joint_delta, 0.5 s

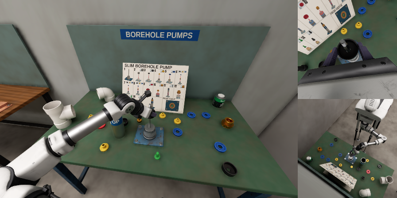R joints -84 88 80 128 95 54 -14, 725 46 217, 60 -38 -70, -54 -84 -1, 63. Torso joints 688. Base. Head 5 36. Camera 257 8 648, 80 7 -59, 9 -100 0

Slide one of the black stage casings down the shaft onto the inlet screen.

R490453601507600451497492 T499 B500500500
